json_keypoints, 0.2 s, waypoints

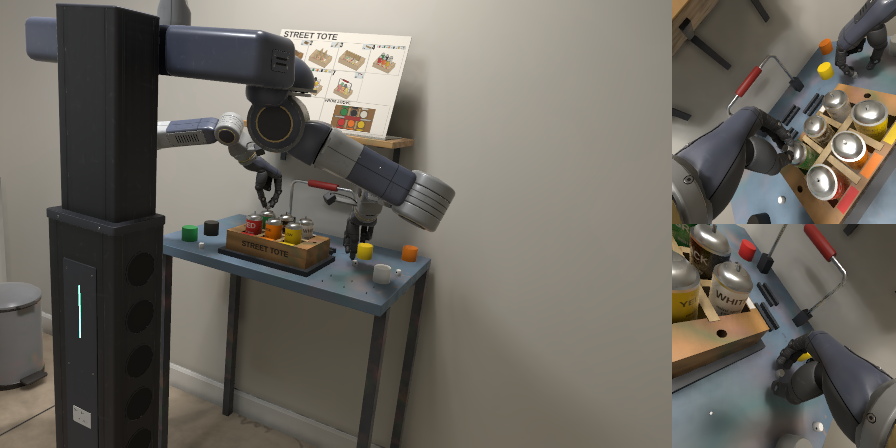R 503 -215 47, 5 3 -100, 86 51 6, 25, tips 15 27 125, 23 67 125, 7 67 126, -10 41 66, -21 39 60. L 466 42 142, 5 -2 -100, -92 40 -6, 5, tips 15 -37 124, 24 -55 125, 7 -59 125, -10 -43 56, -22 -42 51. Base. Camera -727 -706 460, 88 39 -25, 43 -90 11
{"right": {"points": [497.0, -218.4, 166.4, 483.2, -226.5, 45.4, 522.2, -203.4, 47.9], "thumb": [14.9, 26.6, 124.6], "index": [23.5, 67.0, 125.3], "middle": [6.6, 67.0, 125.7], "ring": [-9.6, 40.7, 66.1], "little": [-21.3, 39.1, 60.1]}, "left": {"points": [459.9, 44.7, 261.5, 454.9, 47.0, 141.0, 477.6, 37.1, 142.4], "thumb": [14.6, -37.2, 123.9], "index": [24.2, -55.1, 125.0], "middle": [6.8, -58.9, 125.2], "ring": [-9.8, -42.6, 56.2], "little": [-21.9, -41.8, 50.7]}, "base": [0.0, 0.0, 0.000]}

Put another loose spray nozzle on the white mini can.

{"right": {"points": [497.5, -219.1, 167.1, 483.9, -227.0, 46.1, 522.3, -204.2, 48.5], "thumb": [14.9, 26.9, 124.2], "index": [23.5, 66.8, 125.3], "middle": [6.6, 67.2, 125.8], "little": [-20.7, 39.3, 59.9]}, "left": {"points": [461.0, 50.3, 247.6, 458.0, 53.2, 127.2, 471.1, 38.1, 128.2], "thumb": [15.6, -59.8, 114.2], "index": [21.3, -44.0, 120.5], "middle": [5.9, -46.7, 119.3], "ring": [-9.9, -42.9, 56.2], "little": [-21.5, -41.8, 50.6]}, "base": [0.2, 0.0, 0.001]}
